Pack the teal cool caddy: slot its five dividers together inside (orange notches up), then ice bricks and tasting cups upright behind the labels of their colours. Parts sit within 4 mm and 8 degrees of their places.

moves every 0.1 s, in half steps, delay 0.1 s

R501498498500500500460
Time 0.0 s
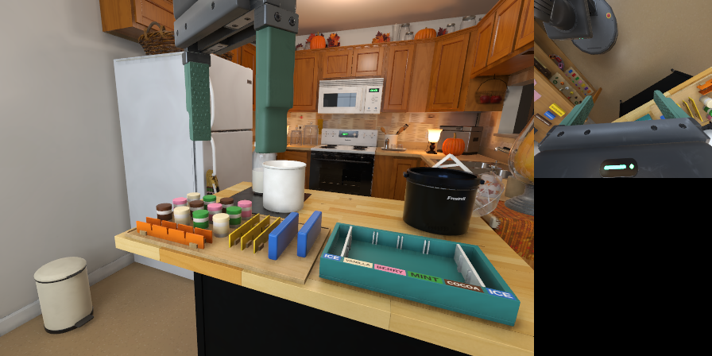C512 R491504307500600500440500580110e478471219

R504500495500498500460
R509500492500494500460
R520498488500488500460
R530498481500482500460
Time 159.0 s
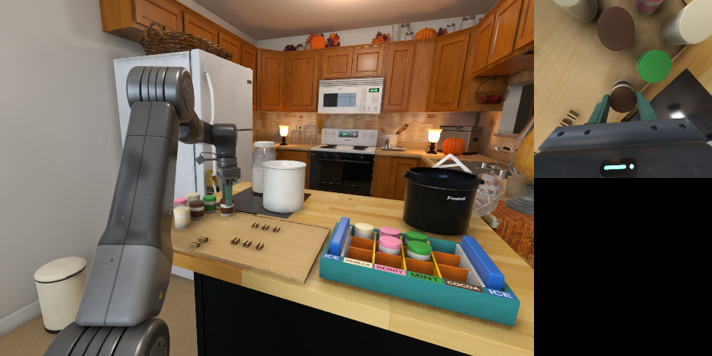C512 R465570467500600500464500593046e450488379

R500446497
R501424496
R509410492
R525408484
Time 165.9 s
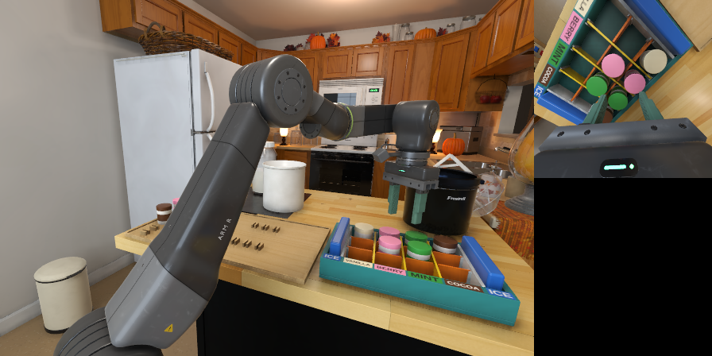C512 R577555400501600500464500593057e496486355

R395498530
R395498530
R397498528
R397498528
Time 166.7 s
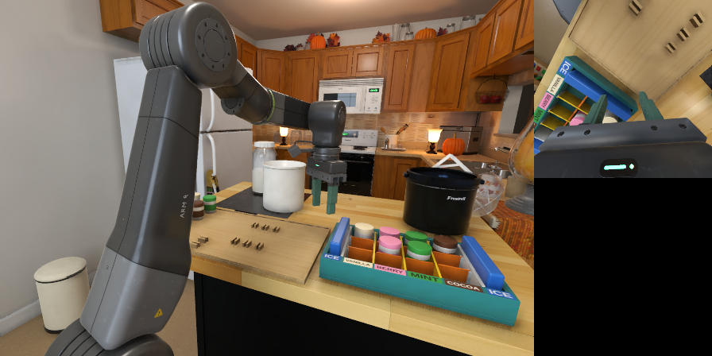C512 R531555414501600500464500593057e469475347

R398498526
R397498528
R397498528
R398498526
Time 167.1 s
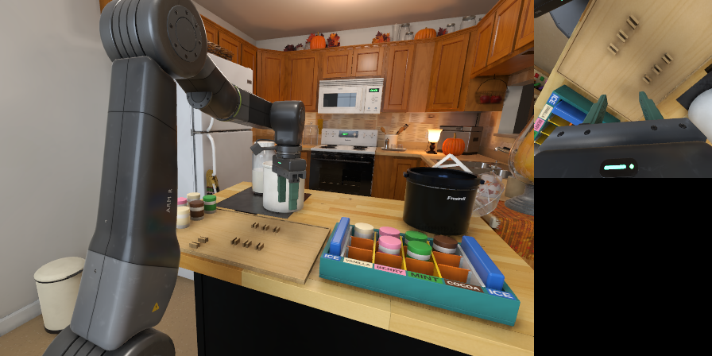C512 R510555420501600500464500593057e462473345

R398498526
R397498528
R398498529
R399498528
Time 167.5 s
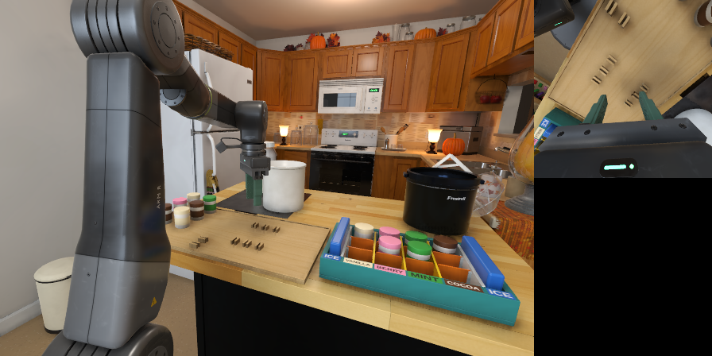C512 R487555426501600501464500593057e455472343

R398498526
R398498526
R399500528
R398500529
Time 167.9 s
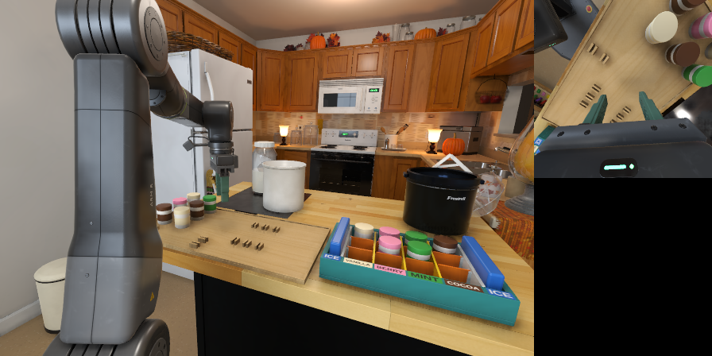C512 R465555433501600501464500593057e450472344

R398502529
R401506526
R413514523
R430520518
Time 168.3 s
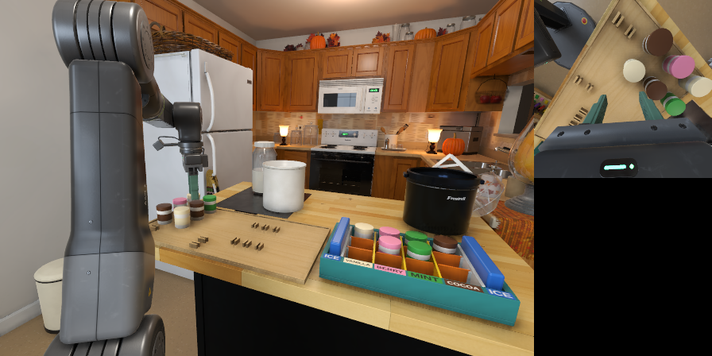C512 R440557440501600501464500593057e443474350

R459522511
R482522504
R494512501
hold
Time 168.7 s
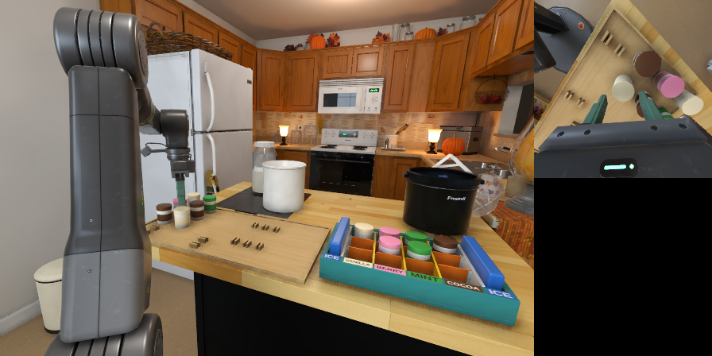C512 R434561442501600501464500593057e441475353

R501500498
hold
hold
R501498498
R504498498
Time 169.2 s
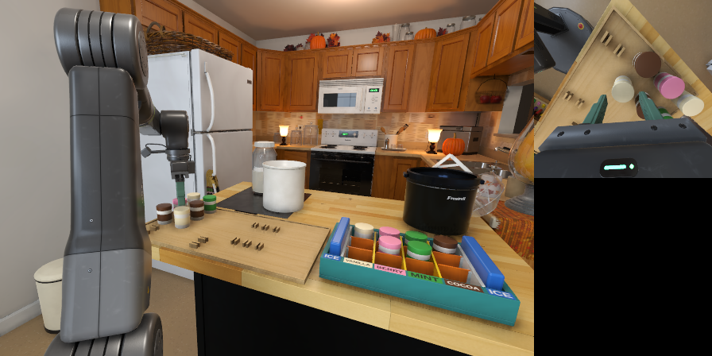C512 R434561442500600501464499593057e441475353

hold
R504498498
hold
hold
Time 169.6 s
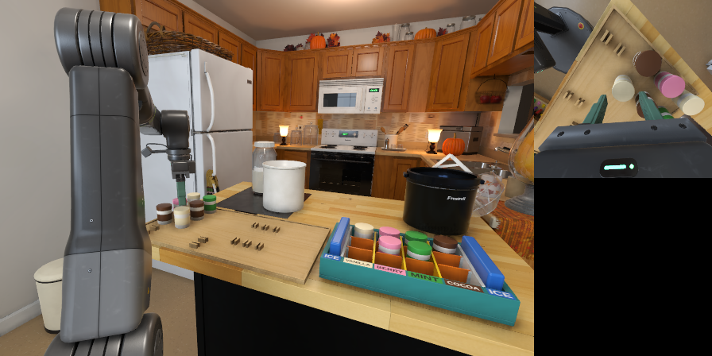C512 R434561442500600501464499593057e441475353

hold
R498508499
R498518499
R498530499
R498536499
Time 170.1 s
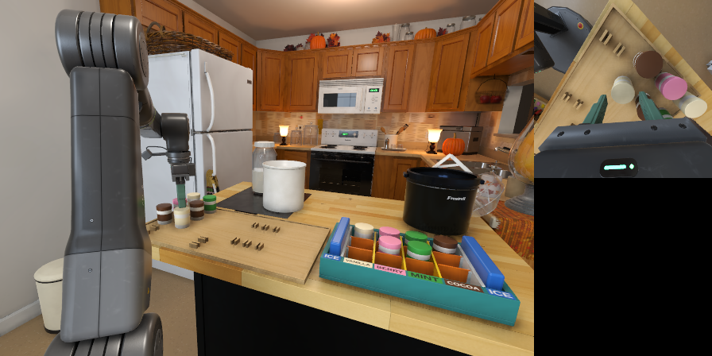C512 R434565442500600501464500593057e440476354

R500532500
R501522498
hold
hold
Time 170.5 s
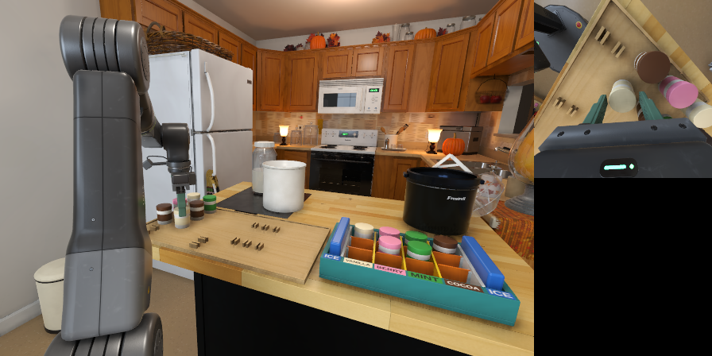C512 R434570442500600501464500593057e440477356

R501498498500500500486
R501500498
hold
hold
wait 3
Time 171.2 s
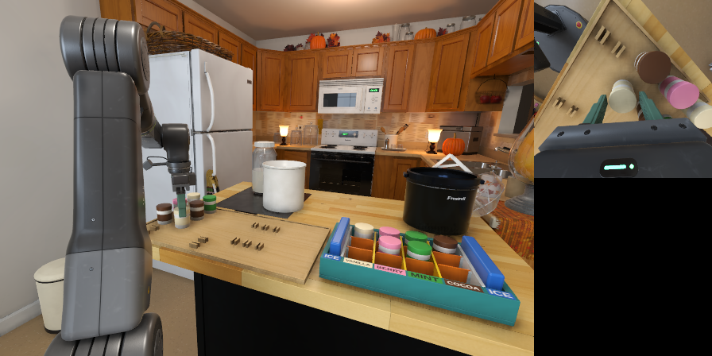C512 R434570442501600501464500593057e440477356

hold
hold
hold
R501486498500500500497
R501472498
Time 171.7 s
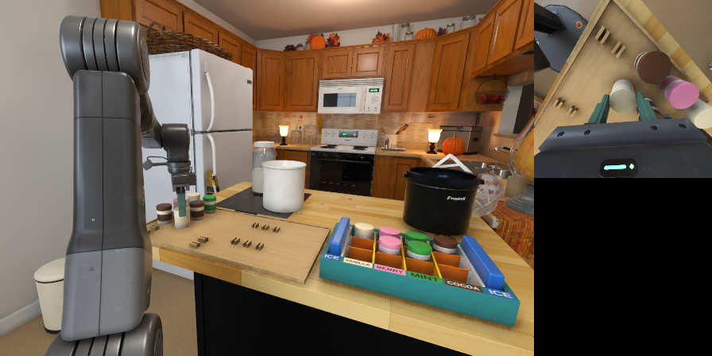C512 R434570442501600501464500593046e440476356

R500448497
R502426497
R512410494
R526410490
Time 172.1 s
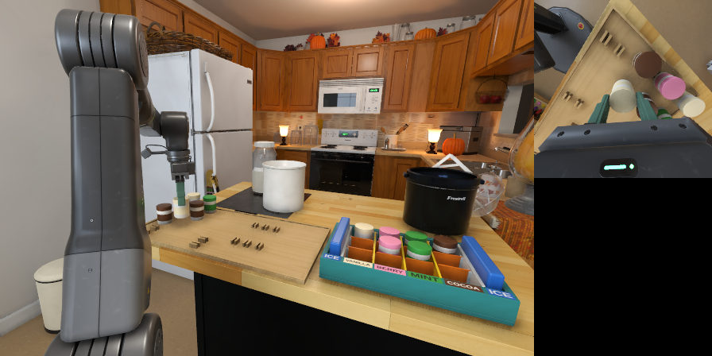C512 R434557442501600501464500593047e441475351

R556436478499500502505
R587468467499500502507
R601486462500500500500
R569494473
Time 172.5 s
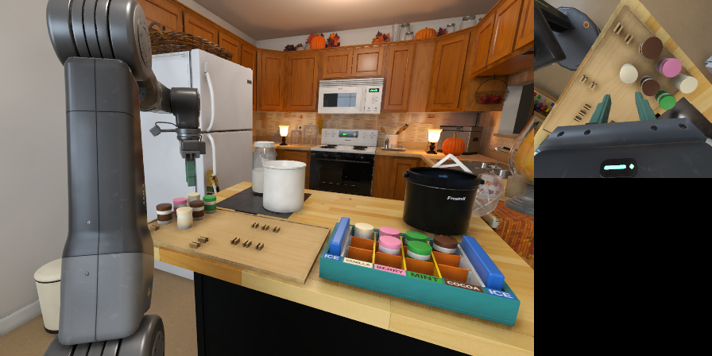C512 R449545436500600500464500593042e447472344

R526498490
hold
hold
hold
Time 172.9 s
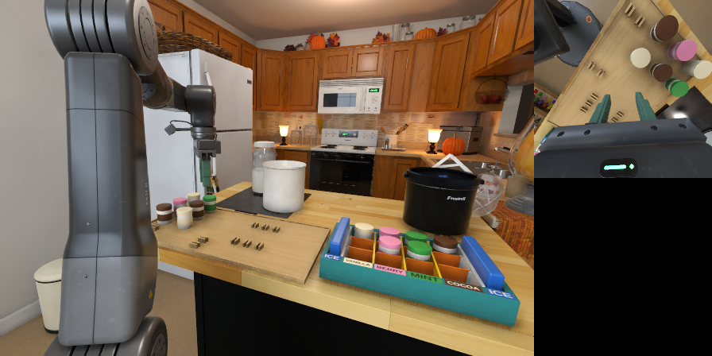C512 R455545434500600500464500593044e448472343

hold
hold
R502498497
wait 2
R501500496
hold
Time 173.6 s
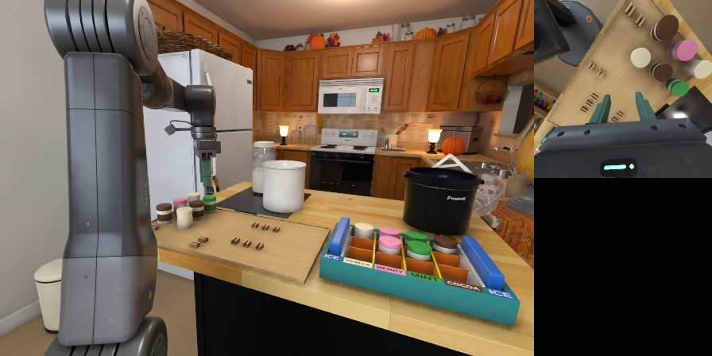C512 R455545434500600500464500593044e448472343

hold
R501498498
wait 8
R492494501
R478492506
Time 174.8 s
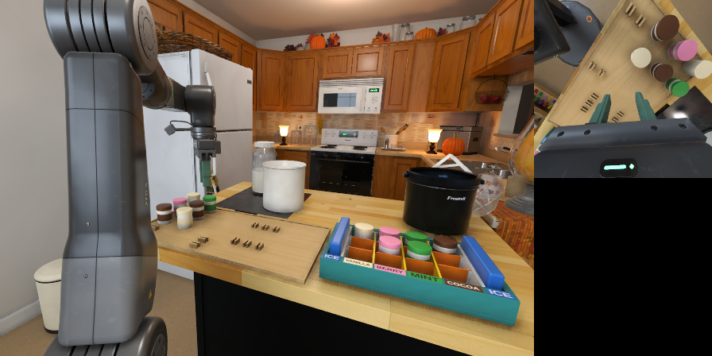C512 R455545434500600500464500593044e448472343

R456514514
R438542520
R434562522
R442566518500500500516
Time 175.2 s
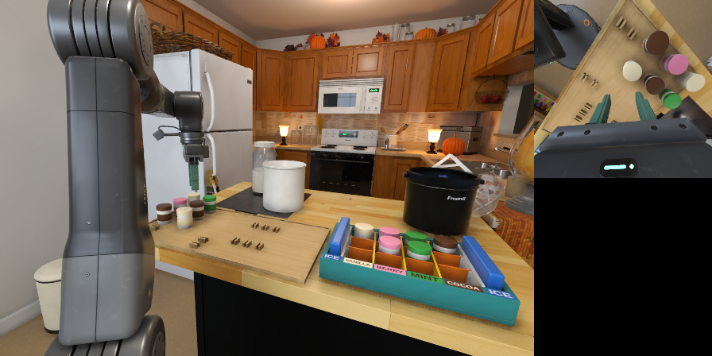C512 R442552439500600500464500593044e444474348

R463552512
R483534505
R496516499
hold
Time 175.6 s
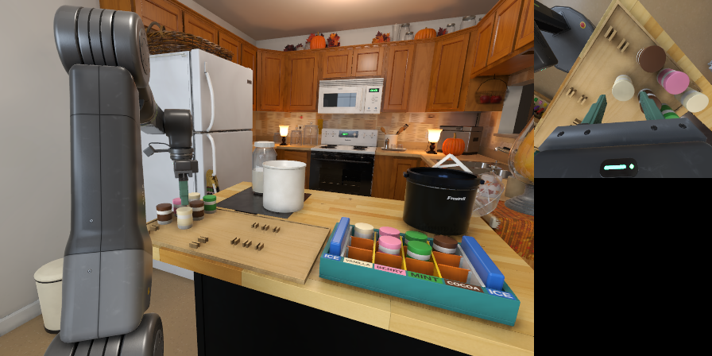C512 R436561441501600500464500593060e442475352

hold
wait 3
R501508498
R501518498
R503530500
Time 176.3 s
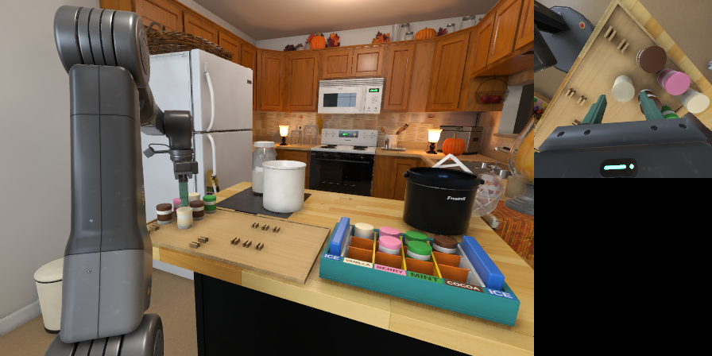C512 R436563440500600500464500593060e441475353

R502536501
R500532500
R500522497
hold
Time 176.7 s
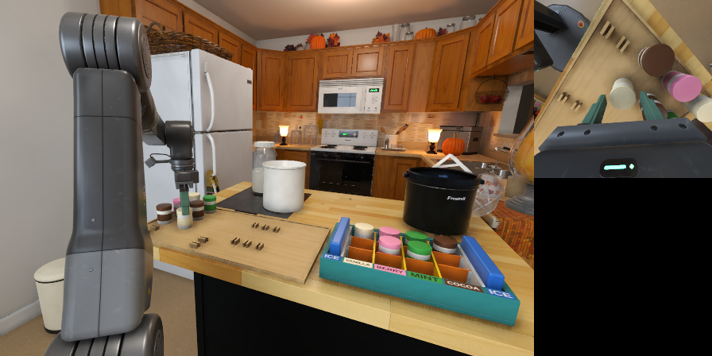C512 R437569441500600500464500593060e441476355

hold
R501500498500500500484
R501500498
hold
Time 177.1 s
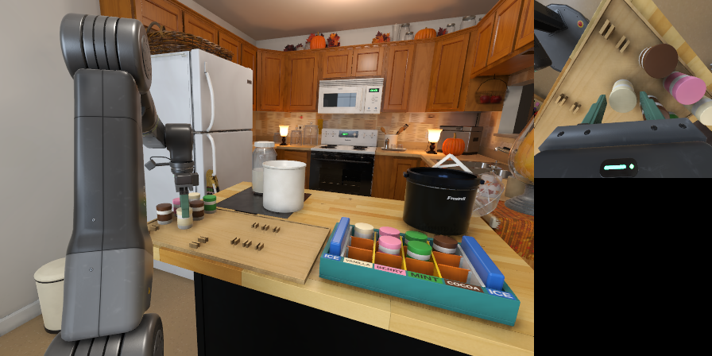C512 R436570441500600500464500593060e441476355

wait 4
R501498498500500500496
hold
hold
R501488498
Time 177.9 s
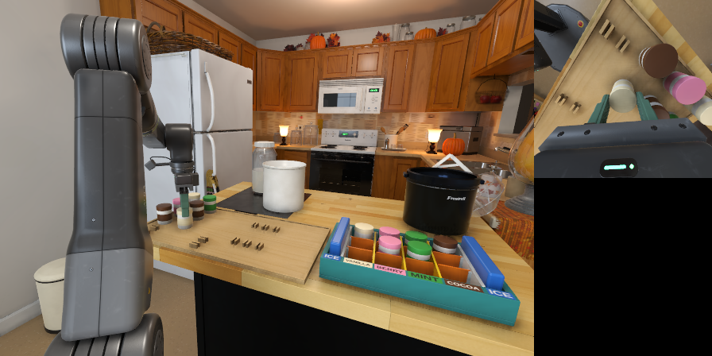C512 R437570441500600500464500593046e441476355

R501472498
R501450498
R502428497
R509412495
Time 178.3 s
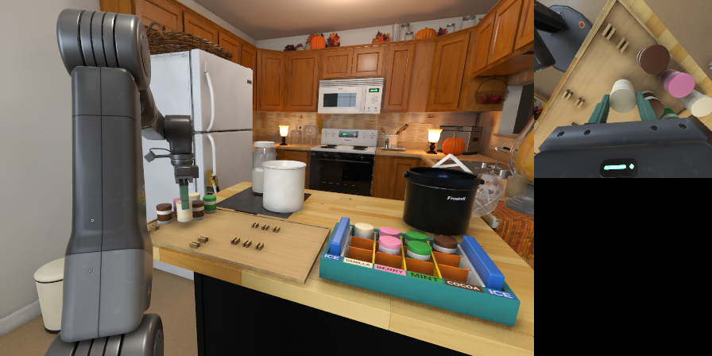C512 R437560441500600500464500593046e442475352

R520410490
R552434480
R583464469
R600484464
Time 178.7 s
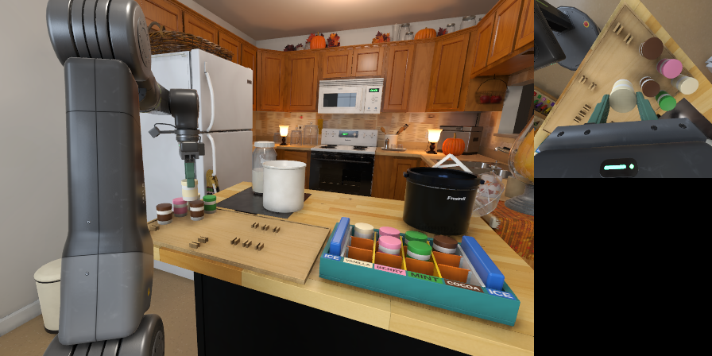C512 R448546437500600500464500593046e446473345

R601494462
R601498462500500500500
R601498462
R601500462
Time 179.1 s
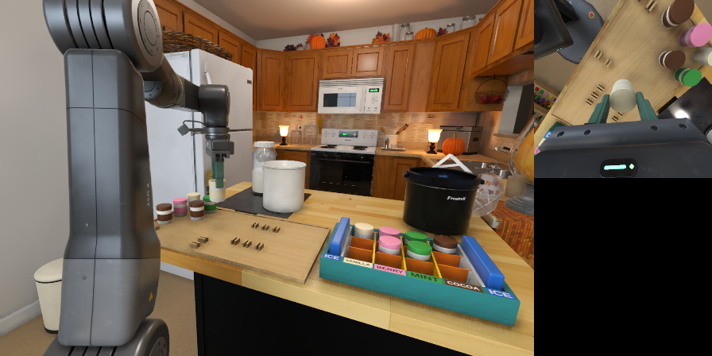C512 R470545428499600500464500593046e451471339

R599498461
R599500461
R601500462
R601500462
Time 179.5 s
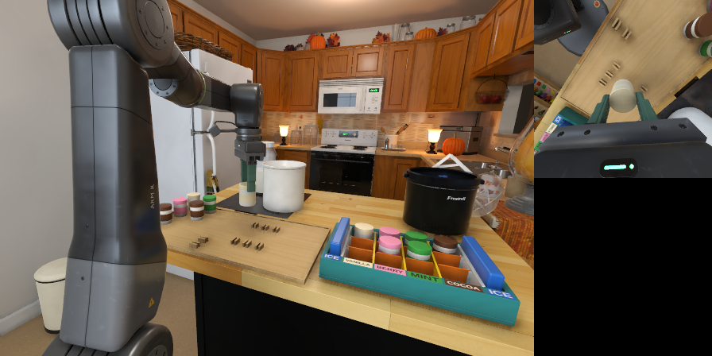C512 R489545421499600500464500593046e454471337

R601498462
R600498464
R600500464
R600500464
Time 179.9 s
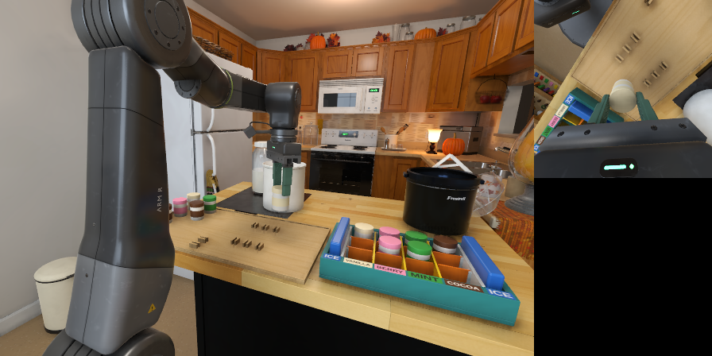C512 R515545412499600500464500593046e460472339

R599500461
R599498461
R598498463
R598502463
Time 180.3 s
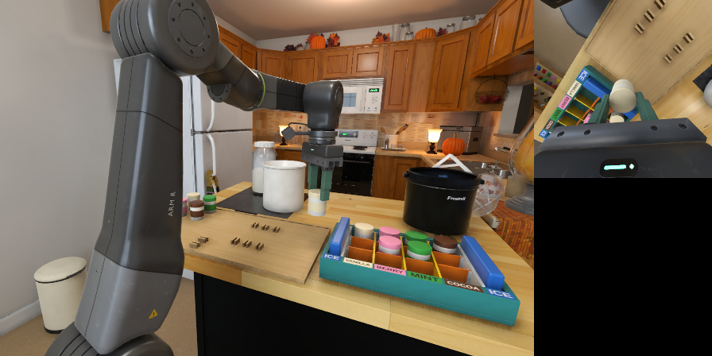C512 R534545405500600500464500593046e467473341

R597506464
R584514467
R567522473
R541522484
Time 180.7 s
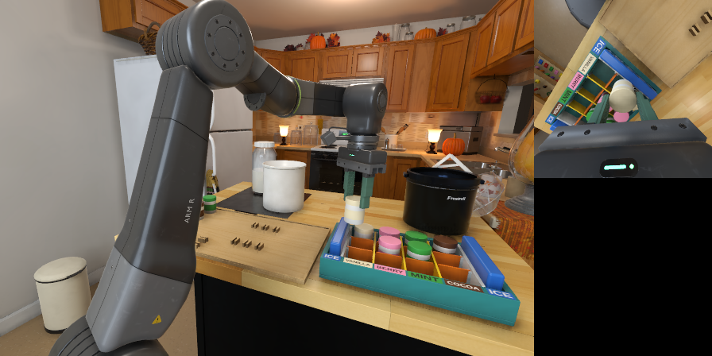C512 R556548397500600500464500593046e480477346

R516520492
R502510497
hold
hold
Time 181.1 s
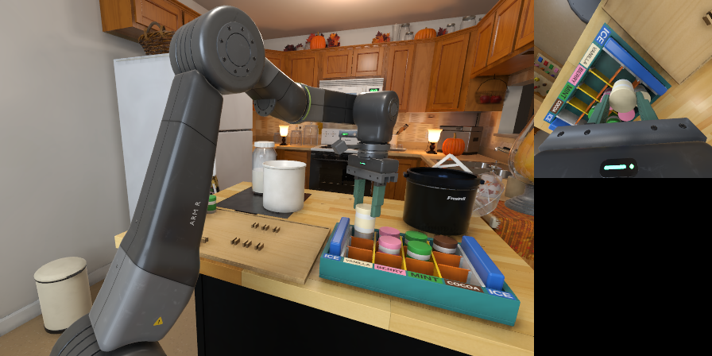C512 R558551396500600500464500593046e481478347

hold
hold
R497498500
R496498499
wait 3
R497510500
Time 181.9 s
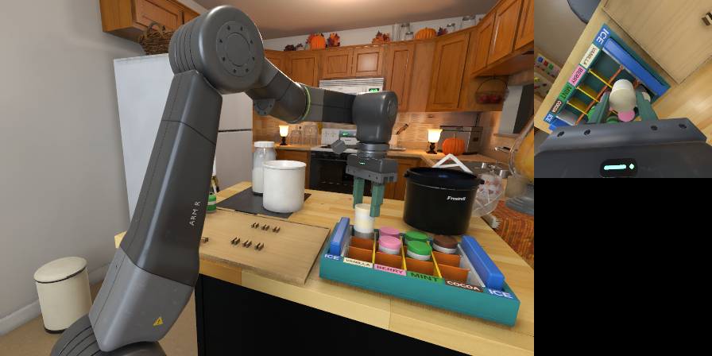C512 R558551396500600500464500593046e481478347

R497524500
R498544499
R498560499
R498558499
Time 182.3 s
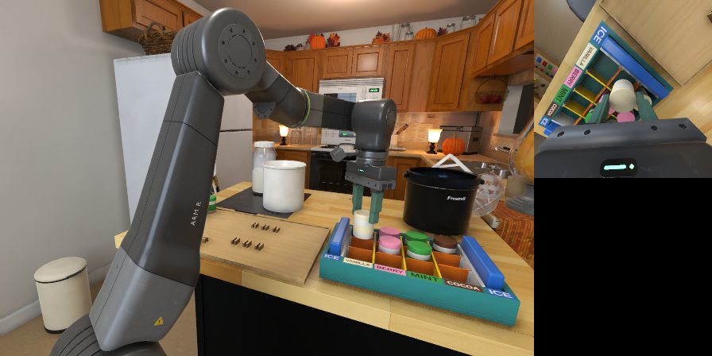C512 R558557396500600500464500593046e482478348

R498546499
R498534499
R498522499500500500511
hold
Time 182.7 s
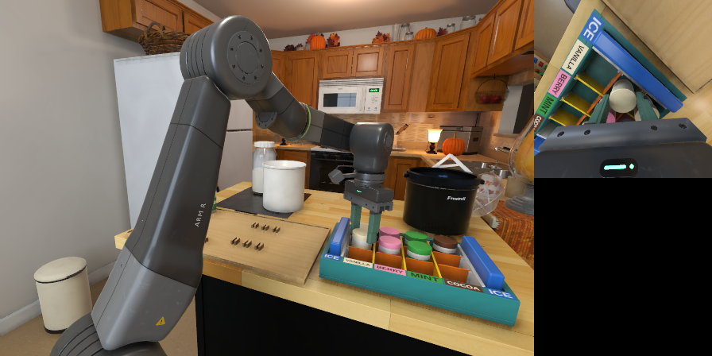C512 R558569396500600500464500593046e484480350

R498500499
hold
hold
hold
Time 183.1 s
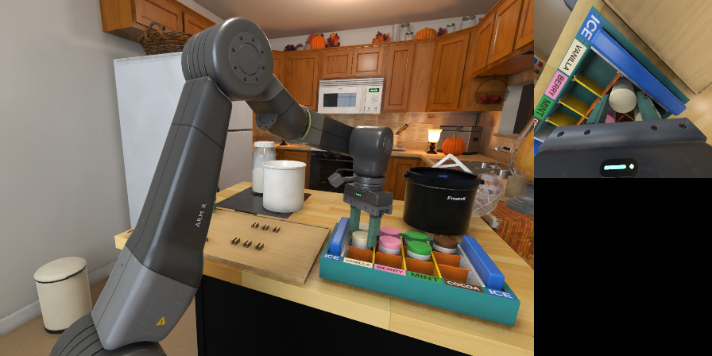C512 R558570396500600500464500593057e484480350

hold
hold
R500486497
R498472499
R490452503
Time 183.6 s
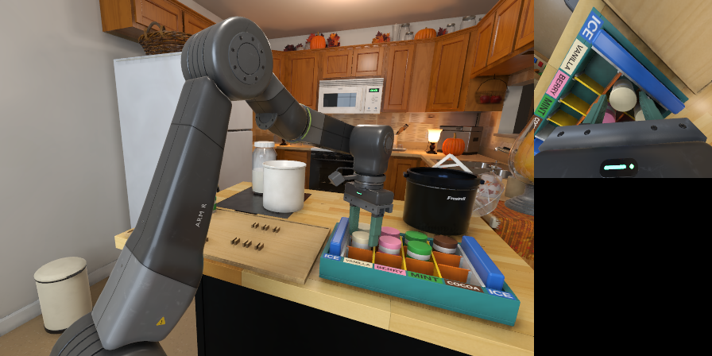C512 R558567396500600500464500593057e484479349

R477438510
R447448525
R418468540
R405484547
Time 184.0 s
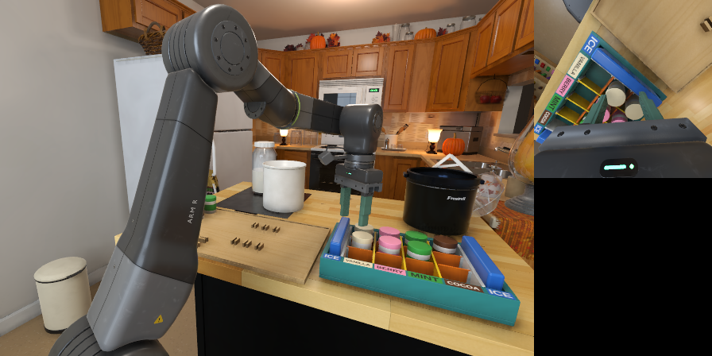C512 R547556402500600500464500593057e476476347

R403492549
R403496549
R403498549
R403498549
